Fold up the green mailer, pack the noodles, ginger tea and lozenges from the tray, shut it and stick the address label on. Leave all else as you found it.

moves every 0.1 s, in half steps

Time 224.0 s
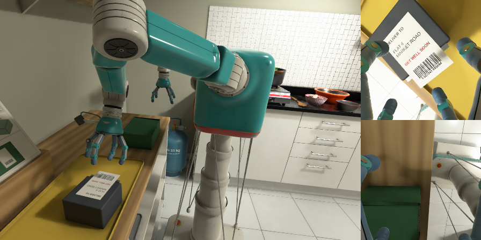C523 R483588532502600501566500425126t500436621i584500618m500584618r430500619e515515593 L451592383491593464402499522100t500560623i555500624m500446624r471500626e476500347

Lr511500500
Li502500500r511500499
Lr513500498
Lr513500497
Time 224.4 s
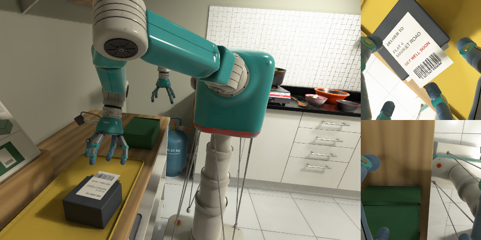C523 R483588532502600501566500425126t500436621i584500618m500584618r430500619e515515593 L451592383491593464402499522106t500560623i563500623m500441623r484500626e476500347

hold
hold
L508512520
L513530540500498500500
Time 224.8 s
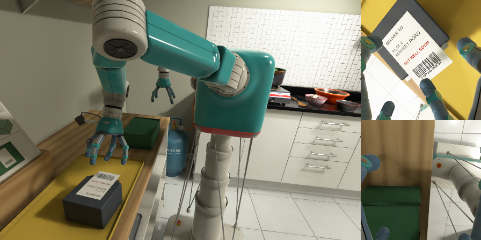C523 R483588532502600501566500425126t500436621i584500618m500584618r430500619e515514593 L451592383491593464402499522106t500560623i563500623m500441623r493500624e475501348

L510546534e463526542
L505554514
L503552497
L499546487
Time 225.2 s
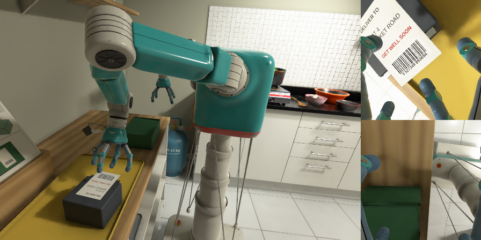C523 R483588532502600501566500425126t500436621i584500618m500584618r430500619e515515593 L453604388492593463402500521106t500560623i563500623m500441623r493500623e469507355

L496530481
L498514477
L499496482
L499482487
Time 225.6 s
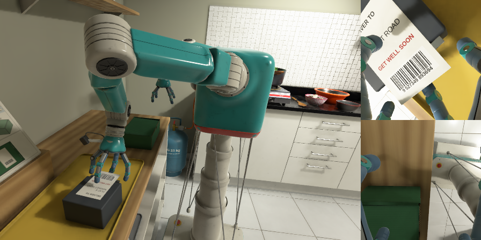C523 R483588532502600501566500425126t500436621i584500618m500584618r430500619e515515593 L452609384492593464402500521106t500560623i563500623m500441623r493500623e470510352

L499474493
L502474496
L500476492
L499478487
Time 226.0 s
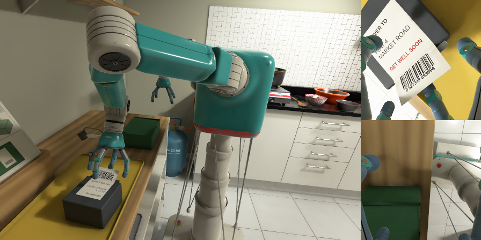C523 R483588532502600501566500425126t500436621i584500618m500584618r430500619e515515593 L452604383492593464402499521106t500560623i563500623m500441623r493500623e472507350

L498482486
L498486486
L500490492
hold
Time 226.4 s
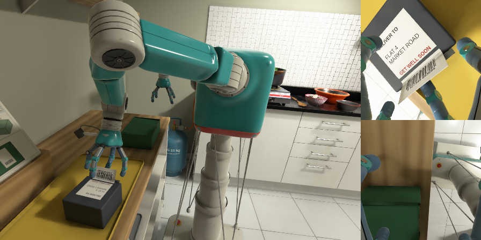C523 R483588532502600501566500425126t500436621i584500618m500584618r430500619e515515593 L451601380492593464402499521106t500560623i563500623m500441623r493500623e474505347

hold
hold
Li486500501r503500498
L501498499i479500502
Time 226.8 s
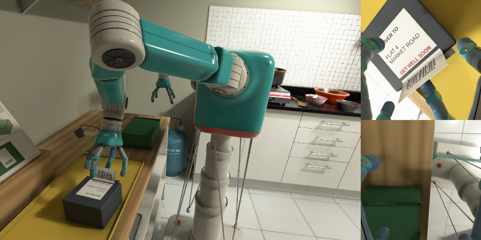C523 R483588532502600501566500425126t500436621i584500618m500584618r430500619e515515593 L451601380492593464402499521106t500560623i556500624m500441623r494500623e474505347

Li486500503r503500498
Li482500500
Li482500499
Li482500498
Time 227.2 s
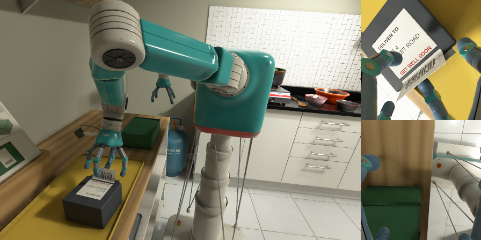C523 R483588532502600501566500425126t500436621i584500618m500584618r430500619e515515593 L451601380492593464402499521106t500560623i537500625m500441623r496500621e474505347

Li485500498
Li486500498
Li486500498
Li487500497
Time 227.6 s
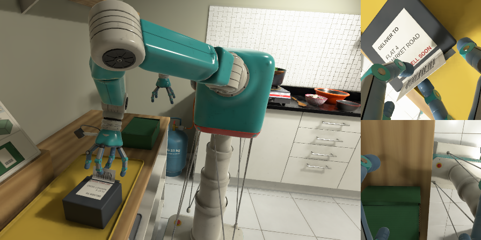C523 R483588532502600501566500425126t500436621i584500618m500584618r430500619e515515593 L451601380492593464402499521106t500560623i518500623m500441623r496500621e474505347

Li486500496
Li486500495
Li487500495
Li487500494
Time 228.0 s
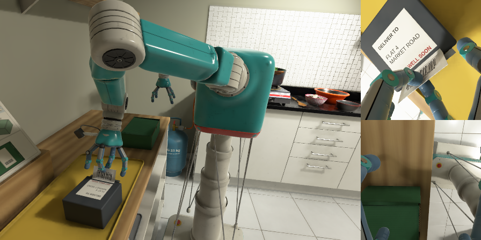C523 R483588532502600501566500425126t500436621i584500618m500584618r430500619e515515593 L451601380492593464402499521106t500560623i505500619m500441623r495500622e474505347

Li487500493r502500499
Li486500491r504500497
Li485500489r508500495
L501496499i485500488r512500493
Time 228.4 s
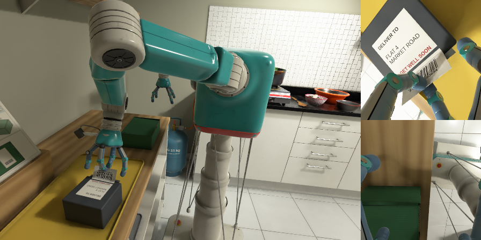C523 R483588532502600501566500425126t500436621i584500618m500584618r430500619e515515593 L451601380492593464402499521106t500560623i500500617m500441623r491500623e474505347

L499484490i485500487r516500491
L498470483i485500487r517500490e518480487
L497464479e522476482
L497464476i497500498r505500498e526480478
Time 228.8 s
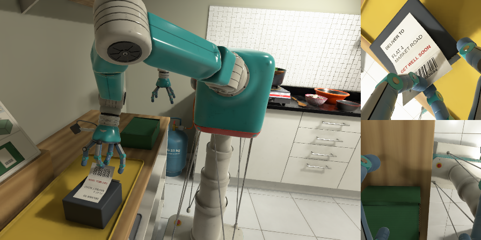C523 R483588532502600501566500425126t500436621i584500618m500584618r430500619e515514593 L450595376491593464402499521106t500560623i499500617m500441623r492500623e478502345

L497460476i496500497r503500499e529482476
L497456473i494500495e532480476
L497450473i492500493
L495446474i490500491
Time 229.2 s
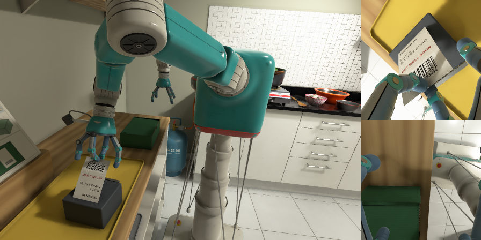C523 R483588532502600501566500425126t500436621i584500618m500584618r430500619e515515593 L449586371491593464402499521106t500560623i498500615m500441623r490500624e485497339

L497438476i489500491
L498436480
L500456489
Li506500506
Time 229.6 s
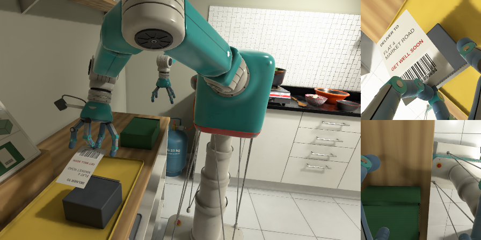C523 R483588532502600501566500425126t500436621i584500618m500584618r430500619e515515593 L449576367491593464402499521106t500560623i490500609m500441623r489500624e492494334

Li506500506r505500498
L500498500r505500498
Li507500506
Li511500508r504500498
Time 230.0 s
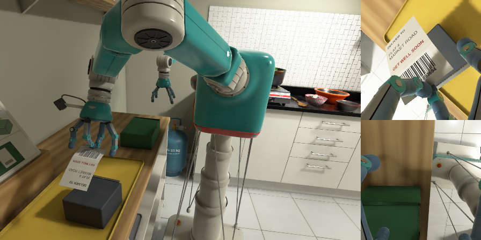C523 R483588532502600501566500425126t500436621i584500618m500584618r430500619e515515593 L449575367491593463402499521106t500560623i493500612m500441623r490500625e492494334

L501498504500502500500i515500510
L505498523500508500500i517500511r503500499
L510498546500516500500i517500511
L513500573500524500500i512500506
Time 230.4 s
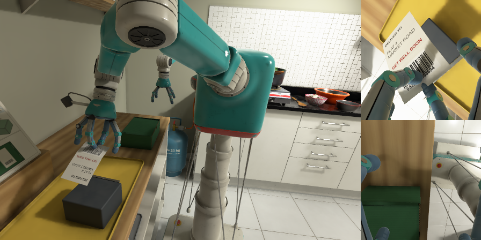C523 R483588532502600501566500425126t500436621i584500618m500584618r430500619e515515593 L450576374488593464405499530106t500560623i508500622m500441623r492500624e490494337

L515502590501530499500i496500498r502500499
L516502600501532499500i489500494e447486560
L513500578500526500500i488500493r502500499e457486556
L509498536i492500495
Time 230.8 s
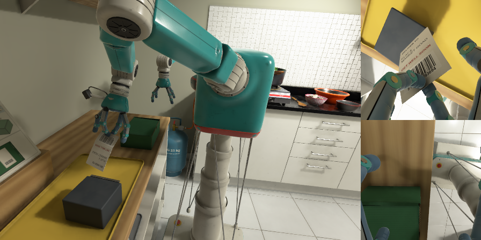C523 R483588532502600501566500425126t500436621i584500618m500584618r430500619e515515593 L452576392482593467413500549106t500560623i502500618m500441623r492500624e479491348

Li490500492
Li487500490r503500499
Li485500487
Li486500488
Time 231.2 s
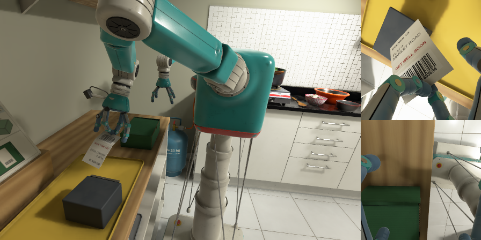C523 R483588532502600501566500425126t500436621i584500618m500584618r430500619e515515593 L453576392482593467413500548106t500560623i491500610m500441623r489500625e479491349

L501498504500502500500i491500492r505500498
L502498511500504500500i502500503
L506500533500510500500i507500506r505500498
R501498501 L507500537500512500500i508500507
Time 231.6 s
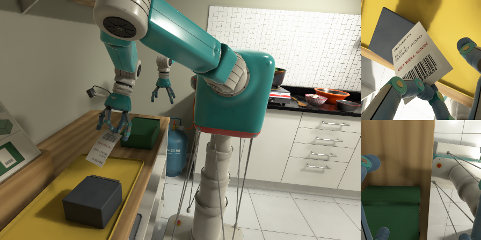C523 R483588532502600501566500425126t500436621i584500618m500584618r430500619e515515593 L453577397480593468415500553106t500560623i492500610m500441623r488500626e477491351

hold
Li504500504
Li507500506
L503498503500502500500i506500505
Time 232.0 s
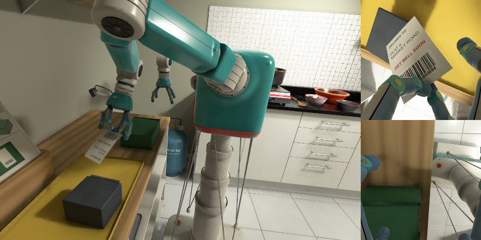C523 R483588532502600501566500425126t500436621i584500618m500584618r430500619e515515593 L453577398480593469416500554106t500560623i494500612m500441623r489500625e476491353

L506498527500510500500
R501498499 L511498556501518499500i508500506
L515500581501526499500i510500508
R501496499 L516504597500532500500i512500508e460498583
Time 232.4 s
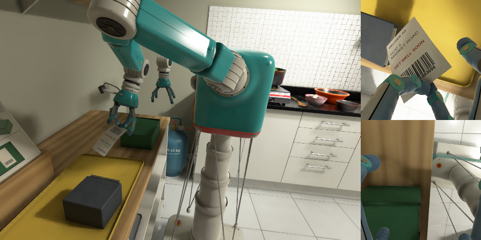C523 R483588532502600501566500425126t500436621i584500618m500584618r430500619e515515593 L456577412476593472426500567106t500560623i498500616m500441623r490500625e471491361

L516506603500534500500i512500508e464496593
L516504603501534499500i505500503
L519504603501534499500i496500497
L520504601501534499500i492500495r501500500
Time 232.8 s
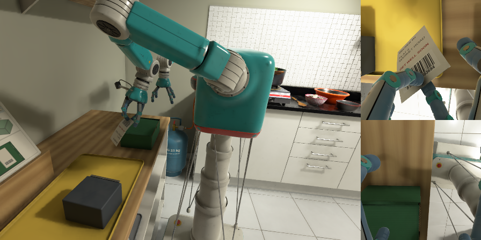C523 R483588532502600501566500425126t500436621i584500618m500584618r430500619e515515593 L459579434470593480446501584106t500560623i504500619m500441623r493500624e464491382

L517504601501536499500i492500495r502500499
L517506601501534499500i489500492e494510585
L517508601503534500500i486500489e500510585
L517506601503534500500i485500487
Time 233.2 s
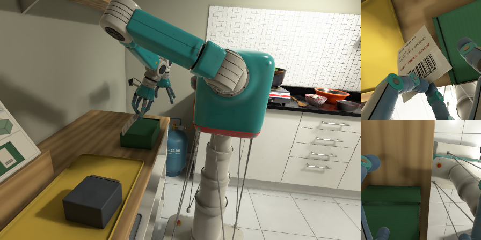C523 R483588532502600501566500425126t500436621i584500618m500584618r430500619e515515593 L462581454467593488466501594106t500560623i498500615m500441623r489500625e462494401

L516506600500534500500i486500487r505500498
L516508600501534499500i493500494r505500498
L517508598501534499500i503500503r505500498
L517508598501534499500i507500507
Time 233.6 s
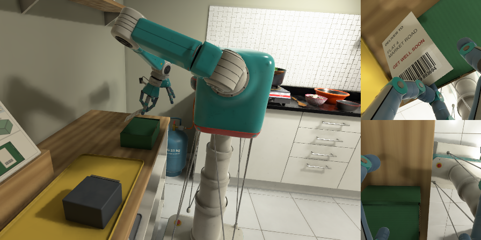C523 R483588532502600501566500425126t500436621i584500618m500584618r430500619e515515593 L466583479466594498495501600106t500560623i490500608m500441623r488500626e464499418

L514506583501528499500i508500507
L512504560501520501500
R501498499 L507502531501512501500
L504498510i504500504
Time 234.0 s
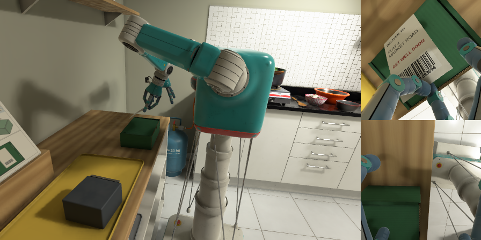C523 R483588532502600501566500425126t500436621i584500618m500584618r430500619e515515593 L468584490465594502508500600106t500560623i494500613m500441623r490500625e467503427

Li503500503
hold
Li502500502
hold
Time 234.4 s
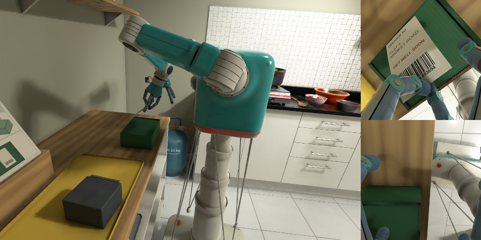C523 R483588532502600501566500425126t500436621i584500618m500584618r430500619e515515593 L468584491466594503508500600106t500560623i495500613m500441623r490500625e467503427

hold
hold
hold
hold
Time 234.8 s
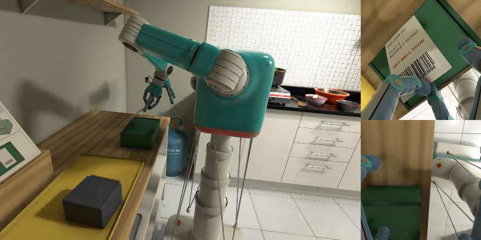C523 R483588532502600501566500425126t500436621i584500618m500584618r430500619e515515593 L468584491466594503508500600106t500560623i495500613m500441623r490500625e467503427

hold
hold
hold
L501502501
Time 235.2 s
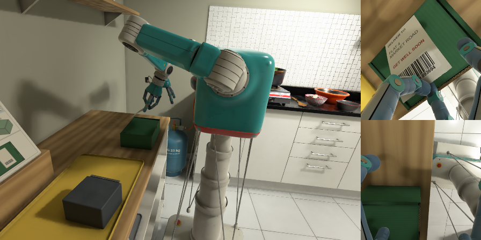C523 R483588532502600501566500425126t500436621i584500618m500584618r430500619e515515593 L468584491466594503508500600106t500560623i495500613m500441623r490500625e467503427

L503524500
L506546497
L509548498
L510540499e504520516
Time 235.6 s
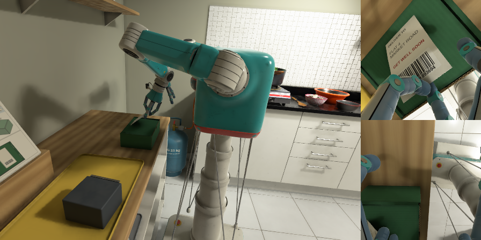C523 R483588532502600501566500425126t500436621i584500618m500584618r430500619e515515593 L469594490466594503508500600106t500560623i495500613m500441623r490500625e467508429

L513534499
L516530499
L516532499
L510526499
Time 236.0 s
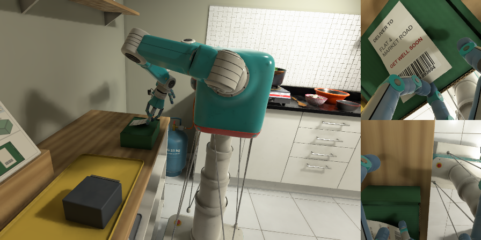C523 R483588532502600501566500425126t500436621i584500618m500584618r430500619e515515593 L471600490466594503508500600106t500560623i495500613m500441623r490500625e467512432

L507514499
hold
L501498499
hold
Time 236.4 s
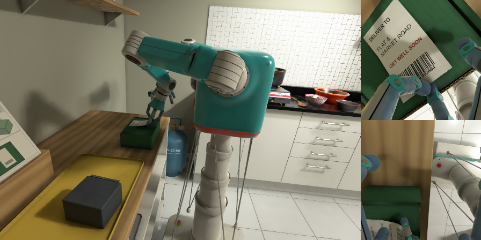C523 R483588532502600501566500425126t500436621i584500618m500584618r430500619e515515593 L472603490466594503508500600106t500560623i495500613m500441623r490500625e468513432

hold
hold
hold
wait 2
Li503500503
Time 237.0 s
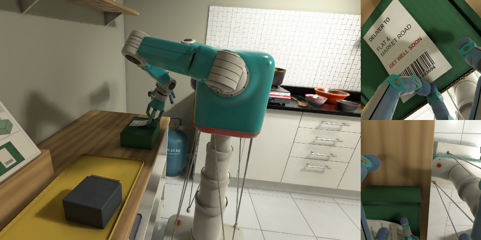C523 R483588532502600501566500425126t500436621i584500618m500584618r430500619e515515593 L472603490466594503508500600106t500560623i495500613m500441623r490500625e467513432

Li515500508
Li511500504
Li512500505
Li512500504
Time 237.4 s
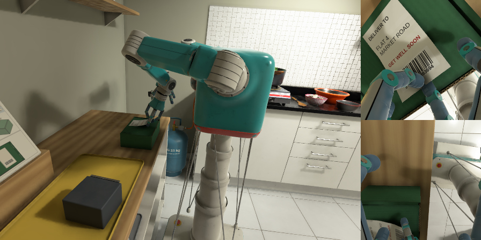C523 R483588532502600501566500425126t500436621i584500618m500584618r430500619e515515593 L472603490466594503508500600106t500560623i506500618m500441623r493500624e467513432

Li514500505
Li514500504r502500499
Li514500503
Li514500502
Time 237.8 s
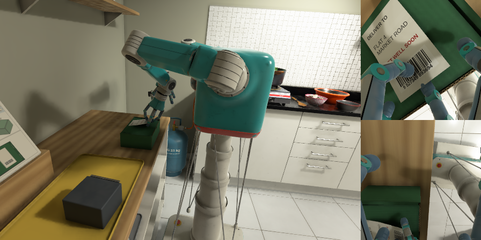C523 R483588532502600501566500425126t500436621i584500618m500584618r430500619e515515593 L472603490466594503508500600106t500560623i520500622m500441623r494500623e467513432

Li514500502r502500500
Li514500501r502500499
Li514500500
Li513500499r502500499
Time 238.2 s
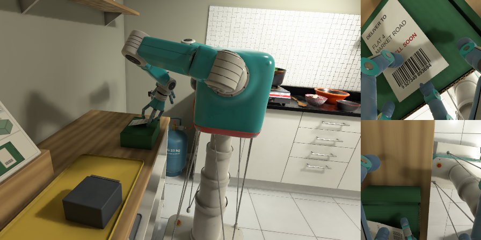C523 R483588532502600501566500425126t500436621i584500618m500584618r430500619e515515593 L472603490466594503508500600106t500560623i538500624m500441623r496500622e467513432

L501500501500500492500
L500502500498500477500
L499504499498500469500i502500500r502500499
L497506500499500466500
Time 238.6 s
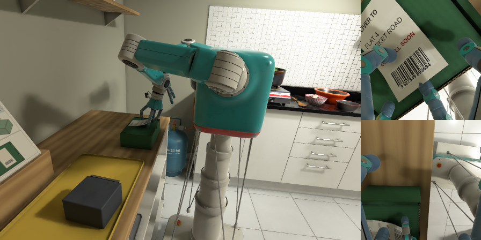C523 R483588532502600501566500425126t500436621i584500618m500584618r430500619e515515593 L472604490482598502508500600106t500560623i544500623m500441623r498500622e465516429

L499506501497500470500r502500499
L500506500498500477500
L500508500500500476500
L500510500498500472500
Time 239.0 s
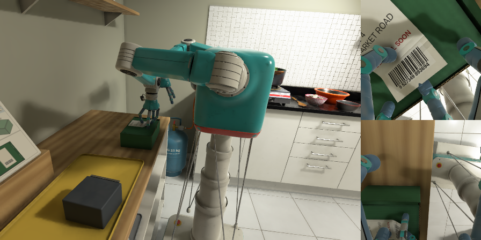C523 R483588532502600501566500425126t500436621i584500618m500584618r430500619e515515593 L472606491503600500508500600106t500560623i545500623m500441623r499500621e463523425

L500508500498500477500
L501502499500500489500
hold
Li500500502
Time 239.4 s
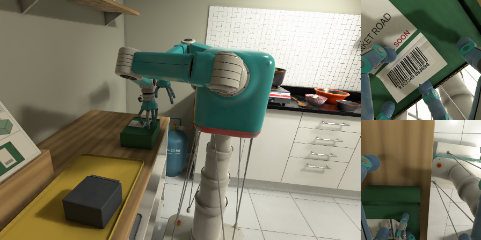C523 R483588532502600501566500425126t500436621i584500618m500584618r430500619e515515593 L472606491510599500508499600106t500560623i545500622m500441623r499500621e462526423

Lr498500501
Lr491500501
Li500500502
Lr491500501
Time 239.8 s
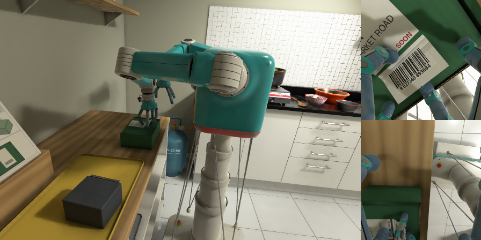C523 R483588532502600501566500425126t500436621i584500618m500584618r430500619e515515593 L471606491510600501508499600106t500560623i542500623m500441623r496500620e462526423

Li504500501r491500500
Li507500501r491500500
Li511500500r489500502
Li512500499r485500504
